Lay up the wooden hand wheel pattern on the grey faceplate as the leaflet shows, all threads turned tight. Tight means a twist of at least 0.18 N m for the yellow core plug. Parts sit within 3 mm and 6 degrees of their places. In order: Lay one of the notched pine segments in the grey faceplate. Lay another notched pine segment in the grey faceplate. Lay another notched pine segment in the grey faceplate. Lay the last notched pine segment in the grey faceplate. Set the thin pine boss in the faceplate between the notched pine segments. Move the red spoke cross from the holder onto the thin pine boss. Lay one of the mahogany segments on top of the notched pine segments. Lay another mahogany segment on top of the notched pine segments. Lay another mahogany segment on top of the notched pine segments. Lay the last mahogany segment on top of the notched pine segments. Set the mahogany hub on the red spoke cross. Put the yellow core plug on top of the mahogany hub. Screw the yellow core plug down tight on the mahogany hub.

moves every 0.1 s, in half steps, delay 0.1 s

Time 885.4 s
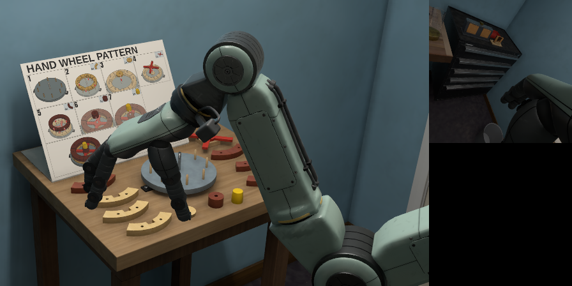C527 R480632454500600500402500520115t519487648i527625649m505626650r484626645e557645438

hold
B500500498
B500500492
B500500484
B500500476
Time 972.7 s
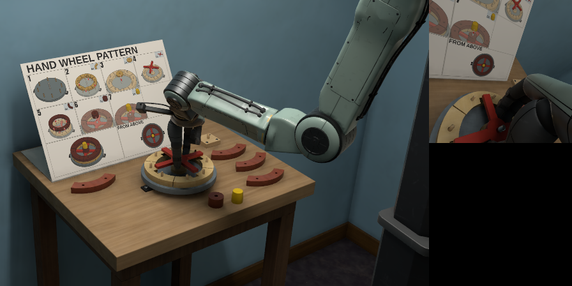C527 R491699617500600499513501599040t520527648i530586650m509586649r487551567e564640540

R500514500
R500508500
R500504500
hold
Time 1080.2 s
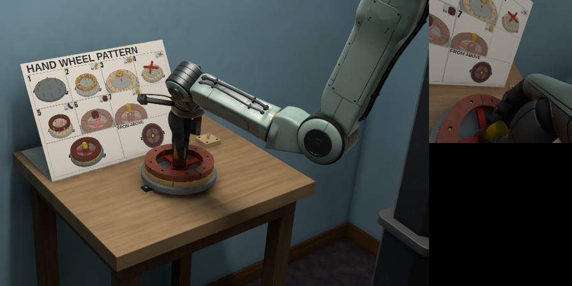C527 R491692617500600501515499599016t513536648i532571650m508573649r486552567e563639540

hold
R500502498498506498500t520530489m499487494
hold
hold
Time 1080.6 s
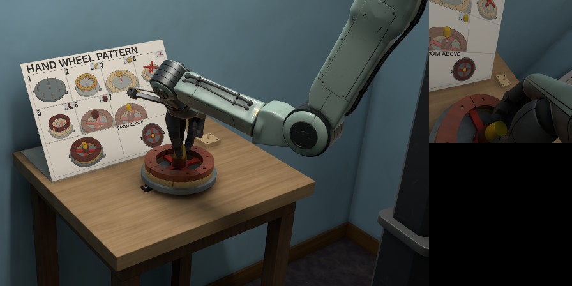C527 R491692617500600501537499593016t513537648i531571650m508572649r486552567e558638542

R500502500498528500500t521530488i496484493
R500502500498564500500
R498502500500558500500t521531488i496482493m500490495
R494500503500528500500
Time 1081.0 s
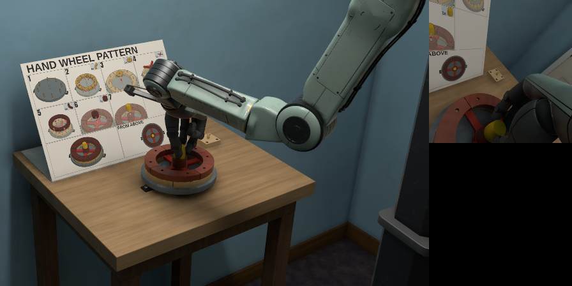C527 R492692616500600500557500582014t513538647i531573650m507568647r486552567e552635545

R492500505498508500500t521529489i496479492m501497499
hold
Rt514526492i496481493
Rt509512497i498491497m500499499
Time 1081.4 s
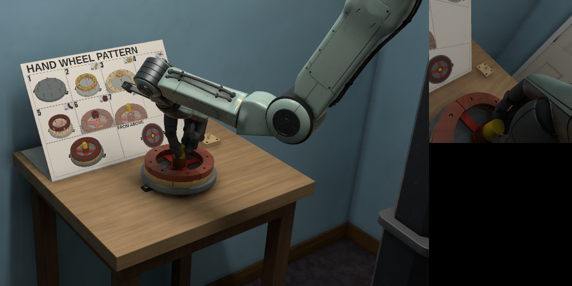C527 R492692616500600500566500575012t514538647i531574650m507565646r486552567e549634547

R490498505t499500500i501500500m499500500
Rt500499500i501500500
Ri500501500m500501500
Rt502499500
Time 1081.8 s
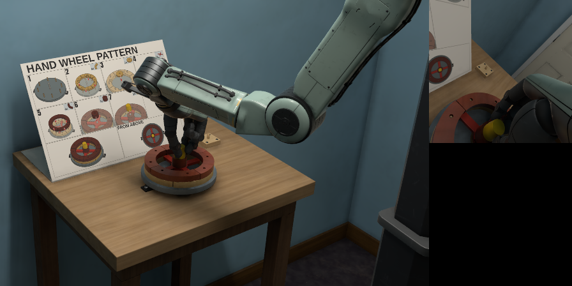C527 R492692616501600500566500575015t512537647i531576650m507566646r486552567e549633547

Rt502498500i500502500m500502500
R494500505t503495500i500505500m500507500r500499502
Rt505493501i500506500m501513502r500498506
Rt505495501i500504500m501514503
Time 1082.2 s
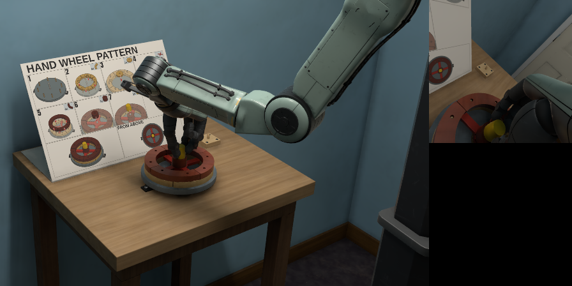C527 R491692616500600500567500575021t514534647i531578650m507570647r486552568e548633547

Rt504499501i500501500r500499506
Rt502500500m501503501r500499506
R504492496502498502500t501497500i500503499m501503500r500499505
R507480493504494504500t501493500i500507500m500506500r500499504
